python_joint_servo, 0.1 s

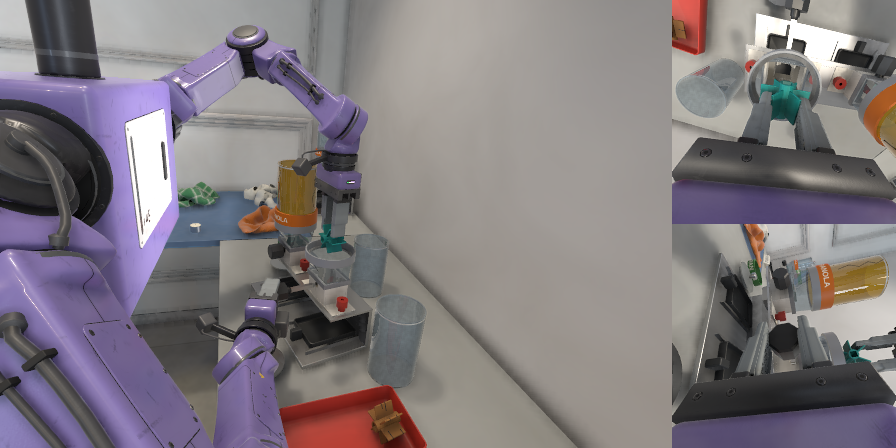R joints 47 39 73 116 85 -28 -120, 299 102 140, 24 97 0, 0 0 100, 33. L joints 132 37 51 118 -41 -80 103, 423 134 268, -1 0 -100, -28 96 1, 30. Torso joints 778. Base. Camera 253 -525 538, 24 90 -36, 97 -23 8
right.servo_j([0.822, 0.688, 1.276, 2.030, 1.485, -0.495, -2.099])
right.gripper.move(0.033)
left.servo_j([2.308, 0.653, 0.887, 2.063, -0.719, -1.398, 1.798])
left.gripper.move(0.030)
torso.move(0.778)
base.move(0.000, 0.000, 0.000)

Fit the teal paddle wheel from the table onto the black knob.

right.servo_j([0.822, 0.687, 1.275, 2.027, 1.482, -0.497, -2.095])
right.gripper.move(0.000)
left.servo_j([2.232, 0.640, 0.860, 2.069, -0.832, -1.315, 1.804])
left.gripper.move(0.000)
torso.move(0.779)
